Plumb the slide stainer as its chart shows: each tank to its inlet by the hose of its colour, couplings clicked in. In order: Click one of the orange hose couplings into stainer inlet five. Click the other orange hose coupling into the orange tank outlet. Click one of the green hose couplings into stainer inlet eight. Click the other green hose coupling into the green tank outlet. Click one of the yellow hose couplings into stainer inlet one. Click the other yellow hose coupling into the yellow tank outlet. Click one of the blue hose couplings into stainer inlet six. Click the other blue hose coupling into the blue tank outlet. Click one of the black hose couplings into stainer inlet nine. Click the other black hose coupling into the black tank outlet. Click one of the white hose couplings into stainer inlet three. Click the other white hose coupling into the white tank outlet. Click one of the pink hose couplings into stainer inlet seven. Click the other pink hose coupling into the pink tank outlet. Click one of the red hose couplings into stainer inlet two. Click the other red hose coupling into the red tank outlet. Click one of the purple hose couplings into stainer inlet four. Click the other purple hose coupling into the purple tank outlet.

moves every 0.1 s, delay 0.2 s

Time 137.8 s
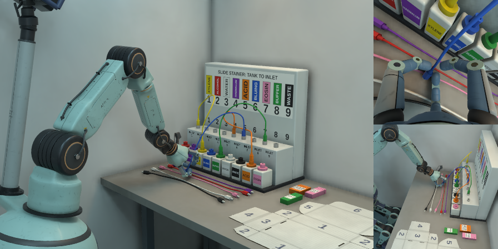C512 R504644708551565556572503430017t500483633i514508633m485509633e451531630

Rt500504500i495498500m504497500
Rt500504500i495498500m504497500
Rt500499500i495498500m504497500
Ri495497499m505497499
Ri495496499m504497500
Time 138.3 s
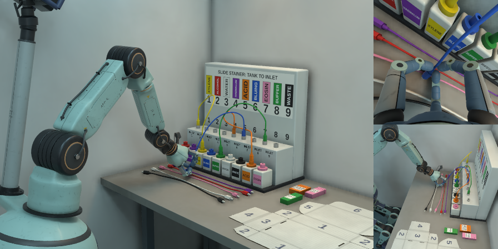C512 R504644708551565556572503430007t500486633i509506634m491505633e451531630

Ri495496499m505497500
Ri495497499
Ri494497498m505497499
Ri493497498m506497499
Rt500505497i494498495m505498496
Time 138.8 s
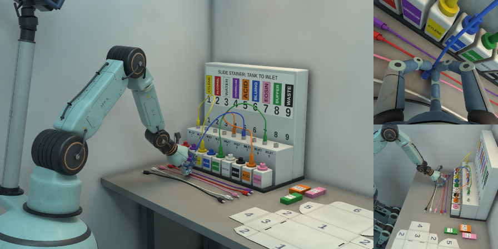C512 R504644708551565556572503430004t500483634i507503635m494503634e451531630

Rt500507496i492497493m507497494
Ri492497493m507497494
hold
hold
R499494499500500499500t500508495i489494491m510495492
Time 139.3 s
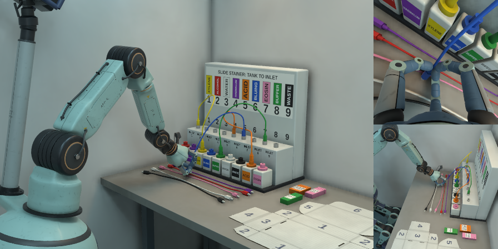C512 R504644708551565556572503430002t500485633i506502634m495502633e451531630

R497486498501500497500t500511493i485492487m514493488
R497475496503500496500t500512493i484492486m515492487
R499466496505501494500t500511493i484492487
R506456498507502492500t500509494i486493489m513493489
R513452502509502490500
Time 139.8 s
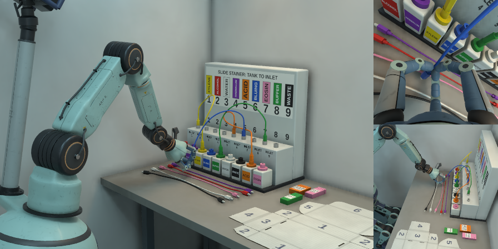C512 R504634707555560558572502430000t500487632i506502633m495502633e448525626

R521456508510503489500
R528463513509504489500
R531478518508504490500t500510494i485492488
R530492520507503491500
R526501521505503493500t500512492i483491485m516491486
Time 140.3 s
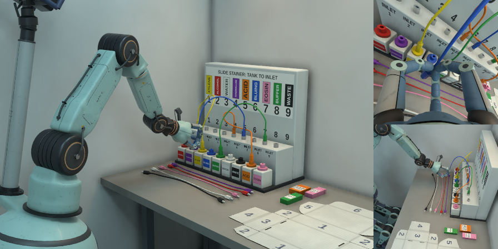C512 R517612713569537562567500426000t500487633i506502634m495502633e447523623

R522505519504502494500t500513491i481490482m518490483
R516505514504501495500t500515489i479489479m520489480
R510504508503501497500t500516488i477488477m522488478
R504502504i478488478m521489479
Rt500512492i482491484m517491485
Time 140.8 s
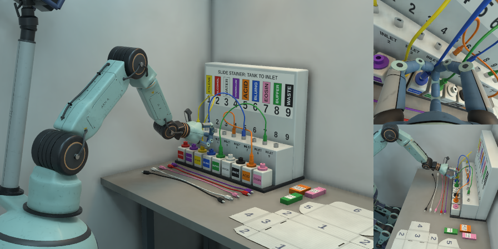C512 R527614720574527562565499424000t500487632i505502633m496502633e452533631

Rt500508495i486493489m513493490
hold
R500500500500500499500m513493489
R501501500497500494500t500509494i485492488
R501503500494500490500
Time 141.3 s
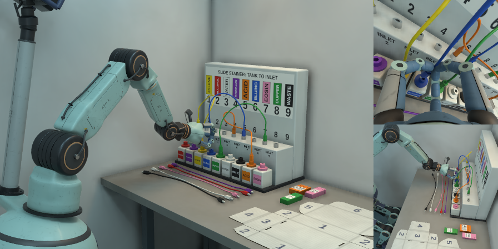C512 R527614721574526562565498424000t500487633i506502634m495502633e452533631

R501504500495500490500
R501505500497500492500
R502505500498500495500
R503505500
R503505500
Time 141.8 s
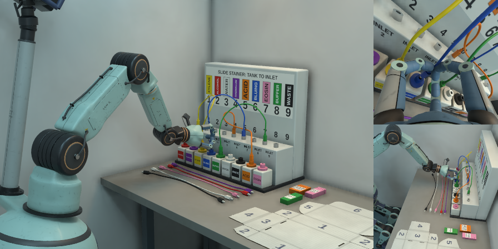C512 R528615721577519560563483424000t500487633i506502634m495502633e453537634

R502504500
R500507500t500510493i484492486m515492487
R499510500t500512491i482490483m517491484
R499511500t500514490i479489481m519490482
Rt500516489i477488478m521488479
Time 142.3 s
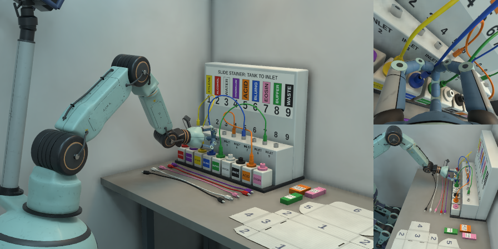C512 R528617721578518560563483424000t500487632i506502634m496502633e454539635

Rt500517487i476487475m523487476
Rt500519485i474486472m524486473
R501509500
R501504500
R501499500
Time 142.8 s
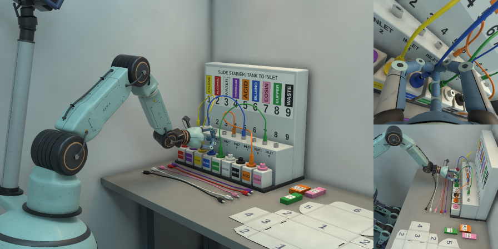C512 R528617721578518560563483424000t500488632i505502633m496502633e454539635

R499497500
R496496500
R497498501t500516488i477488477m521488478
R501503501t500512492i481490484m517490484
R503505500t500508494i485493488m513492489
